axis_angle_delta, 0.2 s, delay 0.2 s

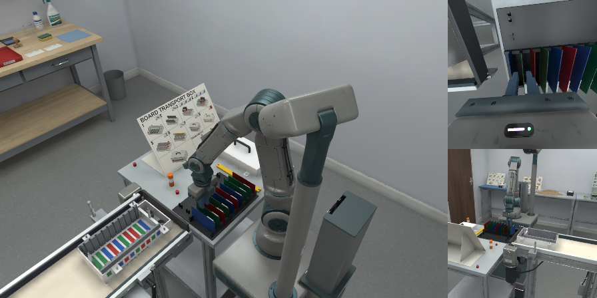R 347 78 103, 0 0 -100, 3 -100 0, 16. Base. Camera -283 635 1090, 52 -56 -65, -73 -68 -1

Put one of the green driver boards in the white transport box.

position: 0.0 0.0 -2.8; rotation: 0.14 -0.97 0.21 0.1
base: 0.0 0.0 0.0
